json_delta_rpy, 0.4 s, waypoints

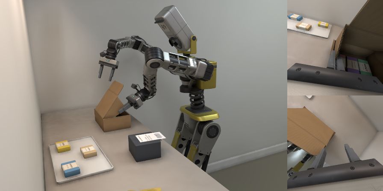R 521 -146 1142, 33 4 -94, 82 -51 27, 60. L 476 73 985, 88 12 -46, 14 -99 2, 2. Base. Camera 703 1348 1371, -27 -94 -23, -96 28 -4

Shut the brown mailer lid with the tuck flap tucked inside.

{"right": {"position": {"x": 4.0, "y": 83.8, "z": 0.4}, "rotation": {"roll": -4.3, "pitch": 13.7, "yaw": 25.0}}, "left": {"position": {"x": 0.5, "y": 0.2, "z": 0.2}, "rotation": {"roll": 0.1, "pitch": -0.4, "yaw": 0.2}, "grip": 0.00}}
